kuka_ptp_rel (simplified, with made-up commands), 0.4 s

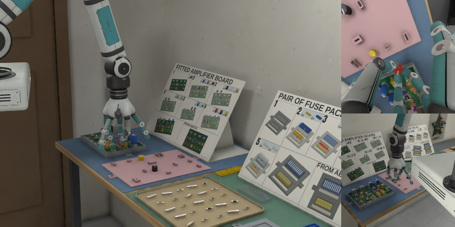R joints -21 39 123 -1 18 -94, 447 151 67, 1 -1 -100, -46 89 -1, 12, tips 0 -13 146, 95 -31 142, 8 12 146, -8 12 146, -93 -30 143. Torso joints 761. Base. Camera 228 -1583 650, 21 94 -27, 98 -22 0

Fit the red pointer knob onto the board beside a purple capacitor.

PTP_REL {A1 -15.65, A2 1.57, A3 -4.76, A4 0.19, A5 3.44, A6 -0.13}
GRIP(0.5)
SET_index({index_x -1.2, index_y 1.0, index_z 1.0})
SET_little({little_x 1.0, little_y 0.2, little_z -0.3})
